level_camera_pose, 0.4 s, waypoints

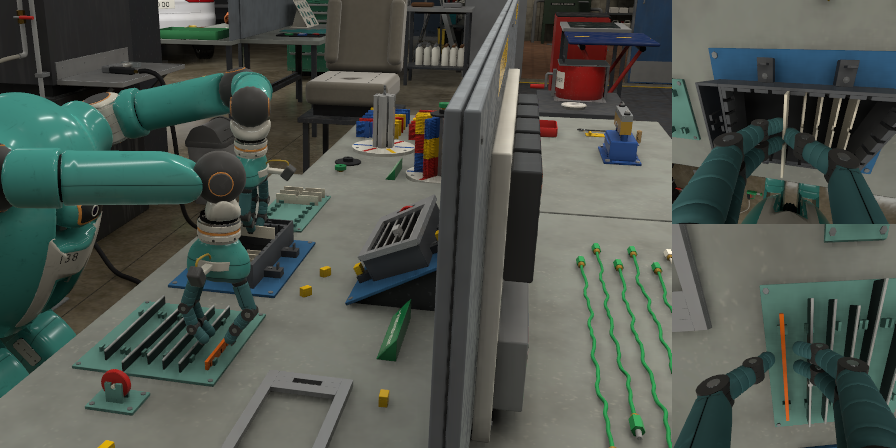R -169 512 1013, -5 100 1, -97 -5 23, 19, tips 0 -19 145, 12 17 147, -12 17 147. L -158 477 1395, -3 99 15, -25 14 -96, 0, tips 0 7 144, 12 -6 146, -12 -6 147. Base. Camera 554, 0 32 95, 100 0 0
R458628503495600501403495523019t500500500i500500500m500500500 L460619599497599515475514404000t500500500i500500500m500500500 B500500500

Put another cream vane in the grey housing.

L460620599502599514476514404000t500478486i500520489m500521489
